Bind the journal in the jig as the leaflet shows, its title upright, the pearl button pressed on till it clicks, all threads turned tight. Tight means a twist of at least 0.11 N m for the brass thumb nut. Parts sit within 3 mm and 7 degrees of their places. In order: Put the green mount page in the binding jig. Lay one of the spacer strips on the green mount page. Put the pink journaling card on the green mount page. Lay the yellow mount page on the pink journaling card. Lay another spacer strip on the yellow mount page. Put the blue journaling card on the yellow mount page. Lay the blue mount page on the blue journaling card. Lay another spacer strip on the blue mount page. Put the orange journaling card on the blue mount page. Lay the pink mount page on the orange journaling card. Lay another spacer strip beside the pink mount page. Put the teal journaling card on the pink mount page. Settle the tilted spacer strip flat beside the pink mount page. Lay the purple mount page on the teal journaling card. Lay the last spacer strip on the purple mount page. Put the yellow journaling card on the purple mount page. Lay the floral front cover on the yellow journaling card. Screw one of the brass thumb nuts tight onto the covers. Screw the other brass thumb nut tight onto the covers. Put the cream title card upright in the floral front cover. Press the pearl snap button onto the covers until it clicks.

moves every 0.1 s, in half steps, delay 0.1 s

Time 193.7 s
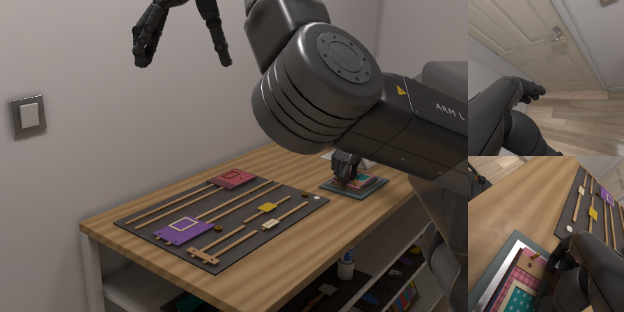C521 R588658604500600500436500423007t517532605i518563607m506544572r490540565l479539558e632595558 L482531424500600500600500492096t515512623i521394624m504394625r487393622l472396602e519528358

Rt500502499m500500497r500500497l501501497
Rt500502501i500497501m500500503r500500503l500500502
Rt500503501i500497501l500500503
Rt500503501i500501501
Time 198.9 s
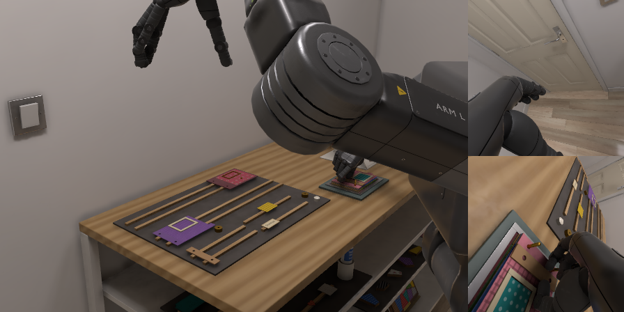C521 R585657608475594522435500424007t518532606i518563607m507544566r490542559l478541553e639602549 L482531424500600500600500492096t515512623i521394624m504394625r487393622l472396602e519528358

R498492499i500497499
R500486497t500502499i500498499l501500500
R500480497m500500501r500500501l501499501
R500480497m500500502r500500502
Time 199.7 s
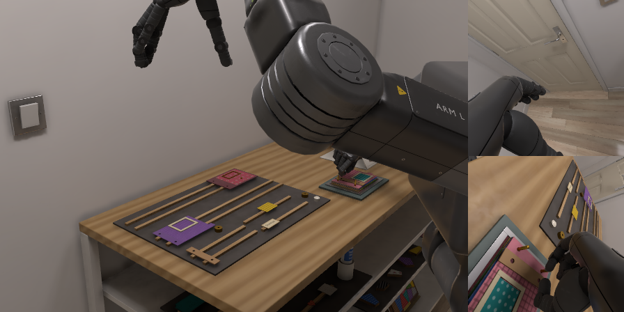C521 R585651608475594522435500424003t518534606i518560607m507544569r490541561l479540556e641601549 L482531424500600500600500492096t515512623i521394624m504394625r487393622l472396602e519528358

R498492499t500499501i500501501
Rt500502499i500498499m500501500r500500499l500500499
Rt500499500i500500501m500500501r500501500l501500500
Rt500501499i500497499m499500500r500500499
Rt500502499i500497499m500500498r500500498l500500498
R498502499494498492500t500500499i500499499m500500498r500500498l500500498
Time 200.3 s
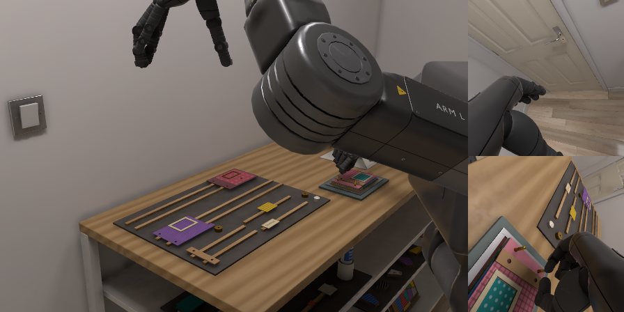C521 R585650608475594522435500424000t518536606i518558607m506543573r490540565l479539559e641600549 L482531424500600500600500492096t515512623i521394624m504394625r487393622l472396602e519528358

R497506497485494481500t499494501i499506500m500500501r499500500l500499500
R497508497480492474500t499491501i498511501r500500502l500500502
R498508499480492474500t500491502i499510501m500500502r500500502l500500502
R498508499481492476500t500494501
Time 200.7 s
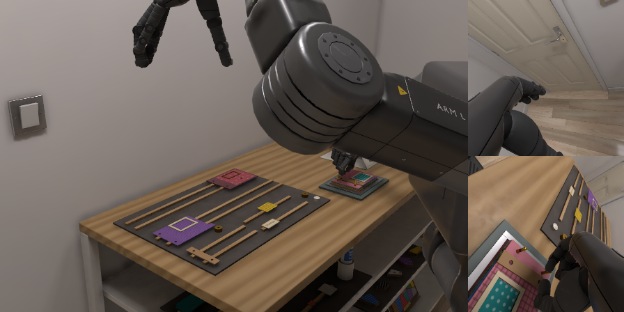C521 R586652607487599511438500421010t517530606i517565607m506543573r490540565l479539559e634595556 L482531424500600500600500492096t515512623i521394624m504394625r487393622l472396602e519528358

R497508497483492477500t500497500
R497510497488496484500
R500512497495498493500
R501514498
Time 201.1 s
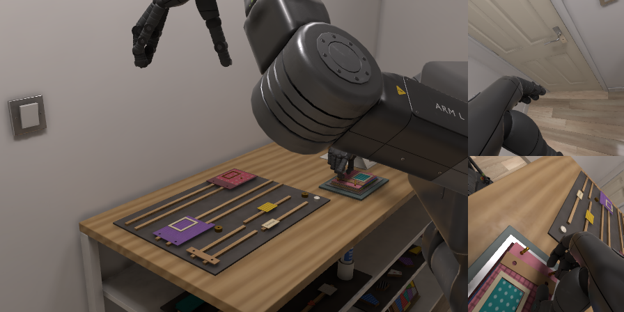C521 R586655607500600500442500419016t517526606i517569608m506543574r490540566l479539560e627593561 L482531424500600500600500492096t515512623i521394624m504394625r487393622l472396602e519528358

R500512497
R500506497
hold
hold
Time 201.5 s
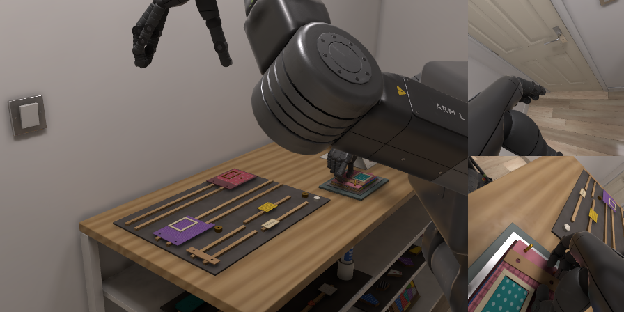C521 R586657607500600500442500419016t517526606i517569608m506543574r490540566l479539560e626593561 L482531424500600500600500492096t515512623i521394624m504394625r487393622l472396602e519528358

hold
R500502497506500508500m500501501
R500502497512500516500
R503500497509500514500
hold
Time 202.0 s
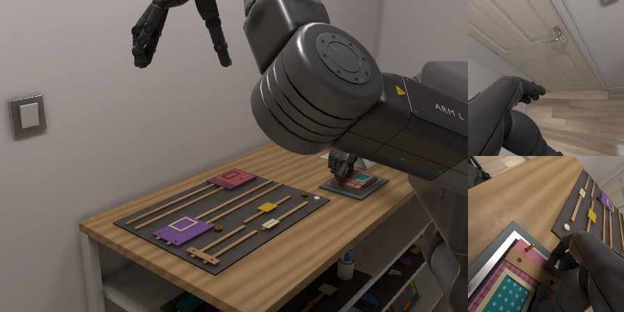C521 R586657607493600505442500419016t517526606i517569608m506544574r490540566l479539560e630595558 L482531424500600500600500492096t515512623i521394624m504394625r487393622l472396602e519528358

R498498499502500501500
hold
Rm500499500
hold
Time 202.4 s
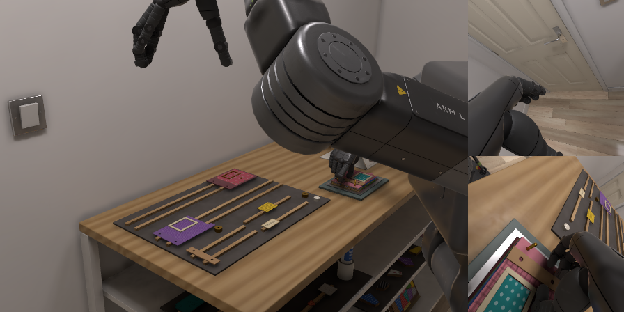C521 R586657607491599506442500419016t517526606i517569608m506543575r490540566l479539560e630596558 L482531424500600500600500492096t515512623i521394624m504394625r487393622l472396602e519528358

hold
Rt500503500i500497500
Rt501508500i501492500
Rt500507500i500496500
Rt500502499i500498499m500500498r500500499l500500499
Rt500501499i500498499m500500497r500500497l501500497
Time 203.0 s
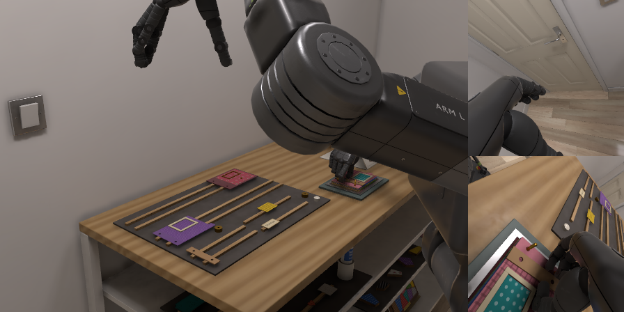C521 R586657607491599506442500419007t517532606i518563608m506543574r490540566l479539560e630596558 L482531424500600500600500492096t515512623i521394624m504394625r487393622l472396602e519528358

Rm500500497
R500500497t500502499m500500497r500500497l501501497
Rt500504499i500497499m500500497r500500497
R500500497m500500497r500500497l500500498
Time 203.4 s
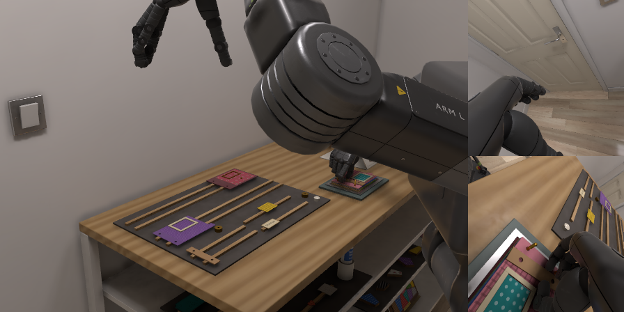C521 R586658607491599506442500419007t517531606i518563607m506543570r490540562l479540556e630596558 L482531424500600500600500492096t515512623i521394624m504394625r487393622l472396602e519528358

R498500499i501496499m500500497r500500497l500500498
Ri501497499m500500497r500501498l500500498
Ri501496499l500501498
Rm500501498r499501499
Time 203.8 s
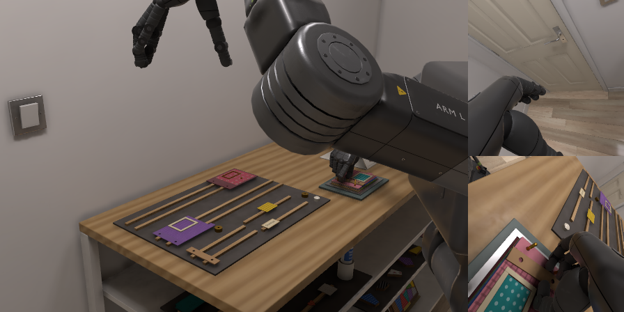C521 R586658607491599506442500419006t518532606i518563607m507543566r490541559l479540553e630596558 L482531424500600500600500492096t515512623i521394624m504394625r487393622l472396602e519528358

Rr499501499l500501499
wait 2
R500496497
R500494497
R500492497i500497499r500501499
R498490499t501502499i500498499m500500501r500501500l500500501
